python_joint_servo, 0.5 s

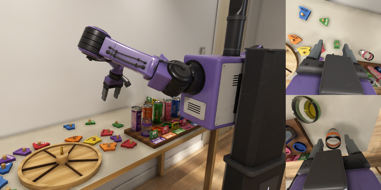R joints 119 53 43 103 -56 -75 47, 498 -288 77, 0 0 -100, 25 -97 0, 72. L joints 134 56 41 111 67 73 -135, 547 301 176, 36 9 -93, 26 -97 0, 68. Torso joints 678. Base. Camera -474 677 466, 84 -48 -25, -49 -87 4
right.servo_j([2.071, 0.918, 0.751, 1.804, -0.985, -1.317, 0.827])
right.gripper.move(0.072)
left.servo_j([2.340, 0.979, 0.708, 1.941, 1.175, 1.267, -2.354])
left.gripper.move(0.068)
torso.move(0.678)
base.move(0.000, 0.000, 0.000)

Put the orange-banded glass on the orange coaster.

right.servo_j([2.029, 0.904, 0.744, 1.789, -1.019, -1.268, 0.807])
